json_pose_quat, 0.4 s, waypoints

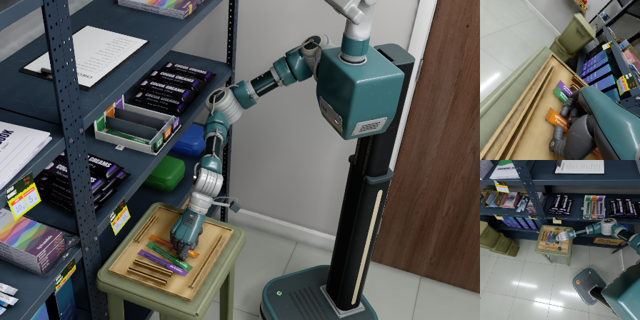R 580 107 219, 9 -4 -100, 74 68 4, 7, tips 18 31 105, 18 62 107, 6 44 72, -10 40 64, -21 39 58. Base. Camera 971 1300 1536, -33 -72 -61, -92 38 5
{"arm": {"position": [0.580, 0.107, 0.219], "rotation": [0.049, 0.402, 0.914, -0.002], "gripper": 0.007, "thumb": [0.018, 0.031, 0.105], "index": [0.018, 0.062, 0.107], "middle": [0.006, 0.044, 0.072], "ring": [-0.010, 0.040, 0.064], "little": [-0.021, 0.039, 0.058]}, "base": [0.000, 0.000, 0.000]}

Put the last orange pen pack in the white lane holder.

{"arm": {"position": [0.578, 0.106, 0.262], "rotation": [0.050, 0.402, 0.914, -0.003], "gripper": 0.000, "thumb": [0.018, 0.034, 0.105], "index": [0.019, 0.058, 0.106], "middle": [0.006, 0.044, 0.069], "ring": [-0.010, 0.040, 0.060], "little": [-0.021, 0.040, 0.055]}}
